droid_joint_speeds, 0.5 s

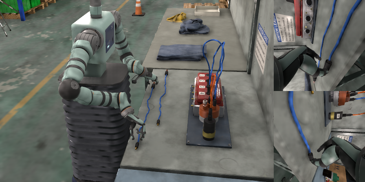R joints -3 73 -42 125 15 -89 82, 307 -444 836, 1 -64 -77, 100 1 0, 16, tips 13 20 104, 13 60 105, 6 36 62. L joints 12 23 -61 121 29 -149 103, 295 161 839, -1 58 -81, -100 -2 0, 21, tips 13 -16 104, 13 -62 105, 5 -37 62. Torso joints 311. Base. Camera 573 -1705 1729, -18 88 -45, 98 18 -4

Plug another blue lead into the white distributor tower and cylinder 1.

[0.01, -0.02, -0.07, -0.17, -0.14, 0.18, 0.01, 0.81, 0.000, 0.000, 0.000, 0.000, 0.000, 0.000, 0.000, 0.000, 0.000, 0.04, 0.12, -0.08, -0.09, -0.05, 0.21, 0.04, 0.75, 0.000, 0.000, 0.000, 0.000, 0.000, 0.000, 0.000, 0.000, 0.000, 0.000, 0.000, 0.000, 0.000]
